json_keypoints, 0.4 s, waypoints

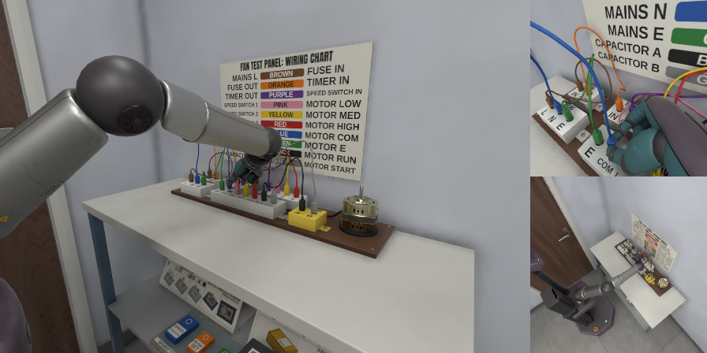R 676 21 78, -21 63 -75, 94 34 3, 1, tips 16 36 124, 16 57 126, 6 45 63, -10 43 56, -22 42 51. Base. Camera 107 -543 302, 77 59 -25, 60 -80 0
{"arm": {"points": [700.9, -55.5, 167.5, 666.4, 17.1, 77.7, 685.8, 24.0, 78.3], "thumb": [15.7, 35.6, 124.1], "index": [15.8, 57.4, 125.8], "middle": [6.3, 45.0, 62.7], "ring": [-9.9, 42.8, 56.2], "little": [-21.6, 41.8, 51.0]}, "base": [0.0, 0.0, 0.000]}

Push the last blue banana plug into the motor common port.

{"arm": {"points": [700.0, -53.9, 161.3, 665.5, 18.7, 71.7, 684.3, 25.5, 72.2], "thumb": [18.8, 66.6, 110.1], "index": [21.8, 27.4, 109.8], "middle": [6.3, 45.0, 62.6], "ring": [-10.0, 43.1, 56.1], "little": [-21.4, 41.7, 51.1]}, "base": [-0.1, 0.1, 0.000]}
